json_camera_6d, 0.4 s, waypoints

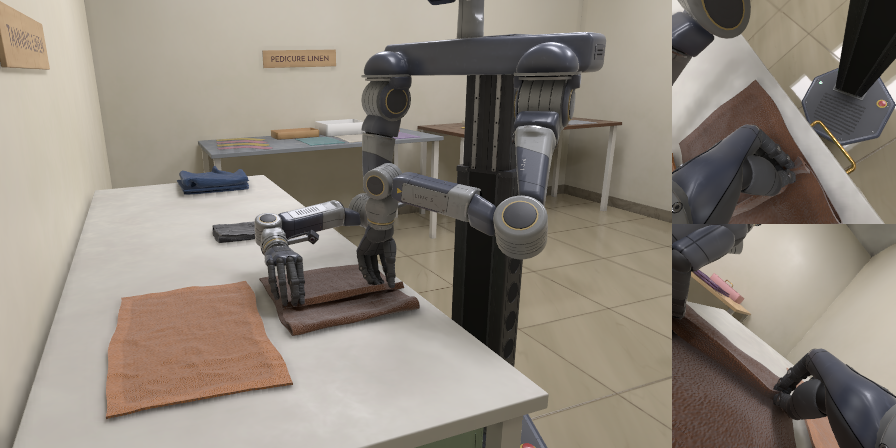R -83 160 1118, 19 92 -34, 26 -39 -88, 0, tips 16 40 125, 22 54 127, 6 53 126, -12 47 122, -28 50 109. L 120 132 1186, 19 97 -17, 29 -22 -93, 0, tips 16 -38 125, 22 -53 126, 2 -51 125, -12 -47 122, -28 -50 110. Base. Camera 1301, -3 -96 -28
{"right": {"position": [-0.083, 0.160, 1.118], "rotation": [0.946, -0.080, 0.314, 0.261, -0.386, -0.885], "gripper": 0.000, "thumb": [0.016, 0.040, 0.125], "index": [0.022, 0.054, 0.127], "middle": [0.006, 0.053, 0.126], "ring": [-0.012, 0.047, 0.122], "little": [-0.028, 0.050, 0.109]}, "left": {"position": [0.120, 0.132, 1.186], "rotation": [0.937, -0.126, 0.327, 0.294, -0.223, -0.929], "gripper": 0.000, "thumb": [0.016, -0.038, 0.125], "index": [0.022, -0.053, 0.126], "middle": [0.002, -0.051, 0.125], "ring": [-0.012, -0.047, 0.122], "little": [-0.028, -0.050, 0.110]}, "base": [0.000, 0.000, 0.000]}

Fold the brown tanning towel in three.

{"right": {"position": [-0.085, 0.160, 1.118], "rotation": [0.948, -0.072, 0.311, 0.262, -0.379, -0.887], "gripper": 0.039, "thumb": [0.015, 0.018, 0.124], "index": [0.021, 0.077, 0.126], "middle": [0.004, 0.074, 0.125], "ring": [-0.012, 0.072, 0.121], "little": [-0.028, 0.072, 0.109]}, "left": {"position": [0.122, 0.133, 1.186], "rotation": [0.936, -0.129, 0.327, 0.294, -0.224, -0.929], "gripper": 0.037, "thumb": [0.015, -0.019, 0.123], "index": [0.021, -0.075, 0.124], "middle": [0.004, -0.074, 0.125], "ring": [-0.013, -0.074, 0.122], "little": [-0.028, -0.074, 0.110]}, "base": [0.001, 0.000, 0.000]}
